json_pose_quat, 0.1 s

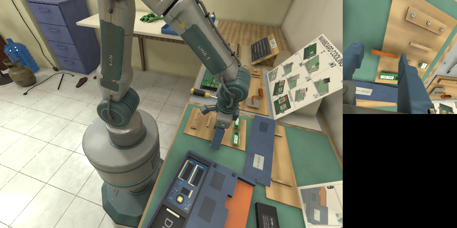R 421 25 859, 3 17 -98, 15 97 18, 78. Base. Camera 291 -409 1360, -10 69 -72, 99 16 2
{"arm": {"position": [0.421, 0.025, 0.859], "rotation": [0.009, 0.077, 0.993, 0.088], "gripper": 0.078}, "base": [0.000, 0.000, 0.000]}

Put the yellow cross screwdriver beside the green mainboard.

{"arm": {"position": [0.420, 0.025, 0.850], "rotation": [0.009, 0.079, 0.993, 0.088], "gripper": 0.073}}
